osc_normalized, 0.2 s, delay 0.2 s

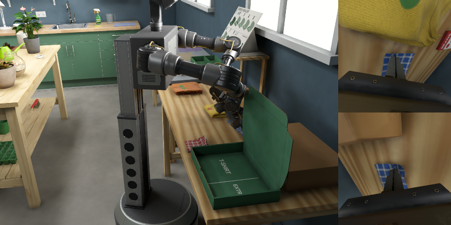R 548 -78 844, 38 19 -91, -81 -40 -42, 2. L 459 100 843, 40 12 -91, 82 40 42, 2. Base. Camera 459 -1657 1658, -19 89 -41, 98 20 -2

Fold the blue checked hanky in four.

[-0.001, 0.002, 0.000, -0.048, -0.008, 0.097, 1.00, 0.007, 0.000, 0.002, 0.040, 0.030, -0.100, 1.00, 0.000, 0.000, 0.000]
